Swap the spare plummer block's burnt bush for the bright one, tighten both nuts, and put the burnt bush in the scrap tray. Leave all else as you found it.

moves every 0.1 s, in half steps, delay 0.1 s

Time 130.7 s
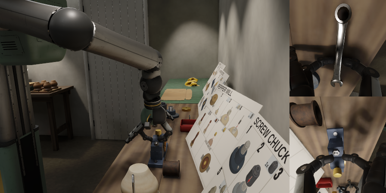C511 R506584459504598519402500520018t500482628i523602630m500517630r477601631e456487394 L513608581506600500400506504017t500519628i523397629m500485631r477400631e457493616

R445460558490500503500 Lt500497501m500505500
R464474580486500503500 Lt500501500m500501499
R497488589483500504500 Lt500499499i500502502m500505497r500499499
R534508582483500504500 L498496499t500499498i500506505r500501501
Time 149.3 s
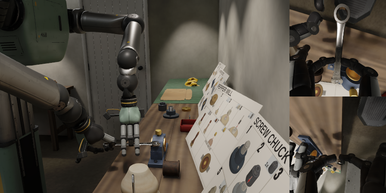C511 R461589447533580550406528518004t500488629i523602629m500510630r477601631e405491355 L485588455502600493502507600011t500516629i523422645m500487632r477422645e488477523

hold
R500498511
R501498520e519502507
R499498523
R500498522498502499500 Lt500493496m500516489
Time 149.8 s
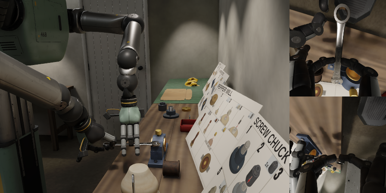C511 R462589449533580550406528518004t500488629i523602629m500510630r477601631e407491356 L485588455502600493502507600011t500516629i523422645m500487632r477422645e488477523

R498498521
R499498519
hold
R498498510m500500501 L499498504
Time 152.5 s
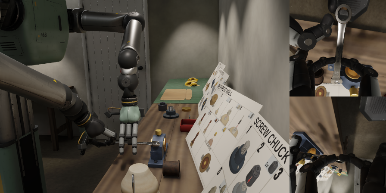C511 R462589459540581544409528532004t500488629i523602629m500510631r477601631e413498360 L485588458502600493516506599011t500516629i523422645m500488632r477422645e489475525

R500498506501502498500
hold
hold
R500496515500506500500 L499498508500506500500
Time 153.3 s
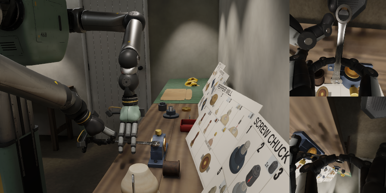C511 R462589463543581541411528537004t500488629i523602629m500510630r477601631e414501362 L485588460501600493521506597012t500516629i523422645m500487632r477422645e490474526

hold
R502496512502504501500 L498498506498504499500
R502496518502508501500e513506510 L499498508498506499500
Re513504510 L499498508500504500500
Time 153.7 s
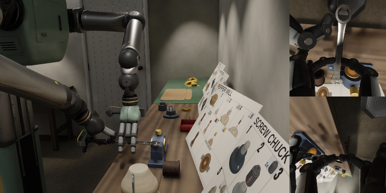C511 R462589463543581541412527539004t500488629i523602629m500510630r477601631e414502363 L485588460501600493523506597011t500516629i523422645m500488632r477422645e490474526

hold
hold
hold
R501498513501504498500 L500498506498504499500
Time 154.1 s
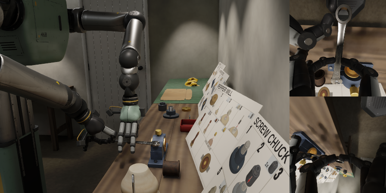C511 R462589464544581540413527541004t500488629i523602629m500510630r477601631e415502363 L485588461501600494525506597011t500516629i523422645m500488632r477422645e490473526

R503498519501508498500 L498498510498506499500
R502496516 L499498508500504500500
hold
hold
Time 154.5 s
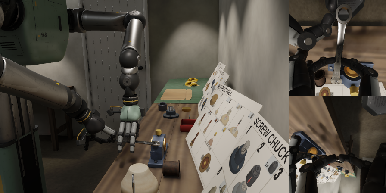C511 R462589466545580539414528544004t500488629i523602629m500510630r477601631e416504365 L486588461501600493529506596012t500516629i523422645m500488632r477422645e490473527

R500498506
R501498509
R501498513500504500500 L500498506498504499500
R503496519500508500500m500502502 L499498508498506499500
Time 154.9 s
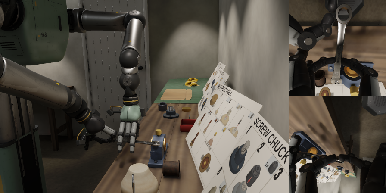C511 R462589466546580538414528544004t500488629i523602629m500510630r477601631e416505365 L486588462501600494529506595011t500516629i523422645m500488632r477422645e490473527

L499498508500504500500
hold
hold
R501498513500504500500 L500498506500504500500
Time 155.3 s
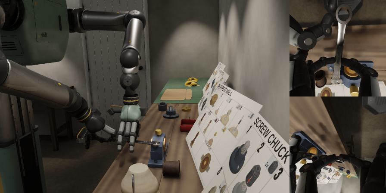C511 R463589467547580537416527546004t500488629i523602629m500510631r477601631e417505366 L486588462501600493532506595012t500516629i523422645m500488632r477422645e490473528

R503498519500508500500 L501498509498506499500
R504498517 L499498508498504499500
hold
hold
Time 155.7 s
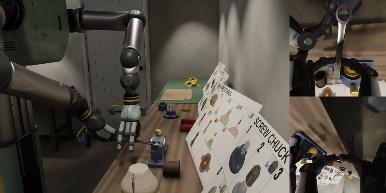C511 R463589469548581535417527549004t500488629i523602629m500510631r477601631e418507368 L486588463501600493535506593012t500516629i523422645m500488632r477422645e490472528

hold
R501498513501506498500 L500498506500504500500
R504498521501510498500 L500498511499508502500
R503498519500508500500m500501501 L500498511500506500500
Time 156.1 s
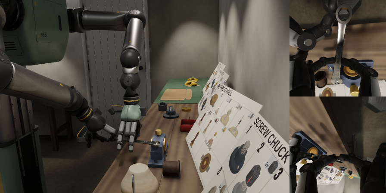C511 R463589470549580534419528552004t500488629i523602629m500510631r477601631e419509369 L486588463500600493538506592011t500516629i523422645m500488632r477422645e491472529

hold
L499498504500500500500
hold
R501498507
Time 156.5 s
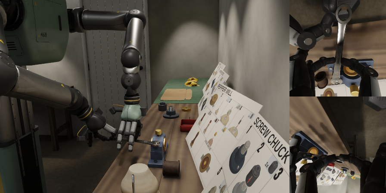C511 R464589471550580533420527553004t500488629i523602629m500510631r477601631e419509370 L486588464500600494539506592011t500516629i523422645m500488632r477422645e491472529

R505498515500504500500 L499498508498504499500
R507496520500508500500 L500498511498508499500
R506496517 L501498509500506500500
R502498512501504498500
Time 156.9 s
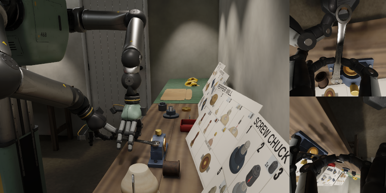C511 R464589473550581531422527556004t500488629i523602629m500510631r477601631e421511371 L487588465500600493543506590012t500516629i523422645m500488632r477422645e491471530

hold
hold
R506498513500504500500 L499498508500504500500
R507498520500508500500 L500498511500508500500
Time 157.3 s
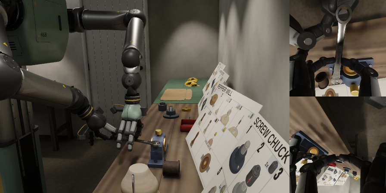C511 R464589473551580531423528557004t500488629i523602629m500510630r477601631e421511372 L487588465500600493544506590011t500516629i523422645m500488632r477422645e491471529

R508496518500508500500 L501498509
L500498506498502499500
hold
R502498505501500498500m500501502
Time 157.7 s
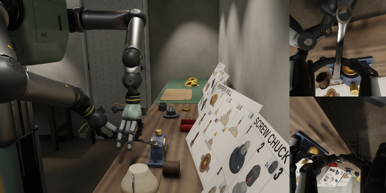C511 R465589475552581528425527560004t500488629i523602629m500510630r477601631e422513374 L487588466500600493547506588012t500516629i523422645m500488632r477422645e491471530

hold
hold
R506498513500506500500 L500498506499504502500
R507498520500510500500 L500498511499508502500
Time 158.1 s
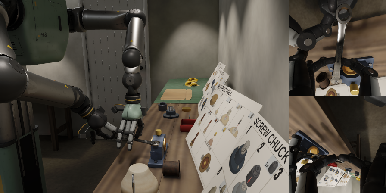C511 R465589475552580528426527561005t500488629i523602629m500510631r477601631e422514375 L487588466499600493548506587011t500516629i523422645m500488632r477422645e491471530

R508498518 L501498509500506500500
Le499494493
hold
hold
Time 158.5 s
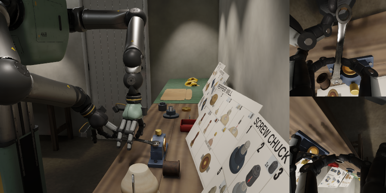C511 R466589476553581527427527563004t500488629i523602629m500510631r477601631e423515376 L488588467499600494551506586011t500516629i523422645m500488632r477422645e491470530

R507498514501506498500m500501501 L499498508498504499500
R510498519501510498500 L502498512498508499500
R509498516500508500500 L501498509500506500500
hold
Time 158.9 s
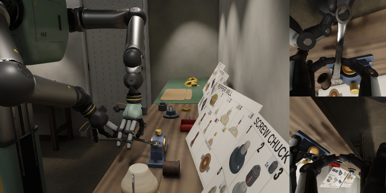C511 R467589478554580525430527566004t500488629i523602629m500510630r477601631e424516378 L488588467499600493554506584011t500516629i523422645m500488632r477422645e491469531

hold
hold
R507498514501506498500 L499498508500506500500
R510498519499510497500 L502498512498510499500
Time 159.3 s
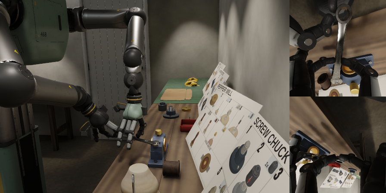C511 R467589478554580524430527566005t500488629i523602629m500511631r477601631e424517379 L488588467499600494555506583011t500516630i523422645m500488632r477422645e491469530

R509500516
R506498511500504500500
R504498506
hold
